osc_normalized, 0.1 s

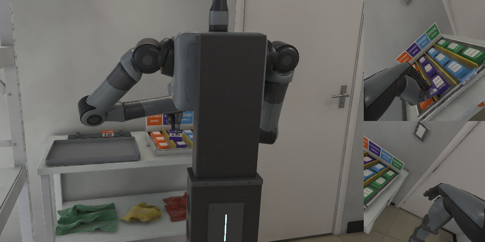R 424 -315 252, 0 0 -100, 100 0 0, 96, tips 17 -13 122, 29 106 123, 6 107 125, -18 107 121. L 391 99 109, 0 1 -100, -100 -6 0, 0, tips 17 -37 123, 24 -53 125, 6 -54 125, -13 -41 58. Base. Camera -1057 233 511, 97 -10 -24, -10 -99 2

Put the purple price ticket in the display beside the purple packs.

[0.000, 0.000, 0.000, 0.000, 0.000, 0.000, -1.00, 0.000, 0.000, 0.000, 0.000, 0.000, 0.000, 0.000, 0.000, 0.000, 0.000, 0.000, 0.000, -0.029, -0.070, -0.044, 0.000, 0.000, 0.000, 0.99, 0.000, 0.000, 0.000, 0.000, 0.000, 0.000, 0.000, 0.000, 0.000, 0.000, 0.000, 0.000, 0.000, 0.000, 0.000]
